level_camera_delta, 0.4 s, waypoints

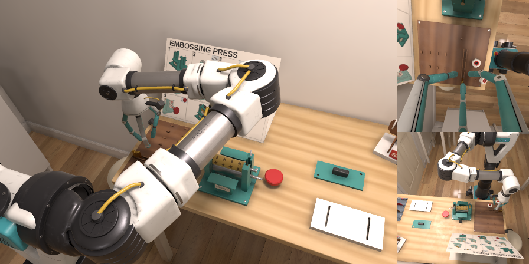R -242 816 698, 0 100 -1, -73 0 -68, 30, tips 0 -21 200, 19 11 200, -18 11 200. Base. Camera 936, -7 75 66, 100 9 0

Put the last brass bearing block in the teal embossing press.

R440550518501453501501t500500500i500501500m500500500 B500500500
